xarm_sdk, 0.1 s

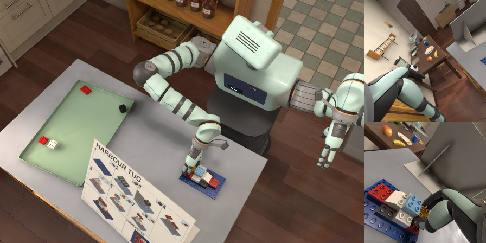R 512 -23 53, 2 1 -100, 98 -19 1, 24, tips 14 21 104, 18 58 105, 3 57 105. L 369 330 336, 0 0 -100, -97 -26 0, 81, tips 13 10 103, 18 -89 104, 3 -90 105. Base. Camera 945 186 1199, -44 -26 -86, -52 86 0
right.set_servo_cartesian([512.0, -23.0, 53.1, 179.2, -1.0, 79.2])
right.set_gripper_position(252)
right.move_thumb(13.6, 21.0, 103.9)
right.move_index(18.0, 57.6, 105.2)
right.move_middle(2.8, 57.4, 104.7)
left.set_servo_cartesian([369.2, 330.4, 335.8, 179.9, -0.1, -75.1])
left.set_gripper_position(850)
left.move_thumb(12.8, 10.3, 103.3)
left.move_index(17.8, -89.0, 104.3)
left.move_middle(3.5, -89.5, 105.2)
base.move(0.0, 0.0, 0.0)

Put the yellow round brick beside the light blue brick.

right.set_servo_cartesian([512.1, -23.0, 44.1, 179.5, -0.9, 79.2])
right.set_gripper_position(96)
right.move_thumb(15.6, 45.3, 95.1)
right.move_index(16.8, 40.6, 99.9)
right.move_middle(3.4, 48.5, 101.6)
left.set_servo_cartesian([369.8, 330.5, 335.6, 179.9, -0.1, -75.1])
left.move_thumb(12.7, 10.3, 103.3)
base.move(0.1, 0.2, 0.0)
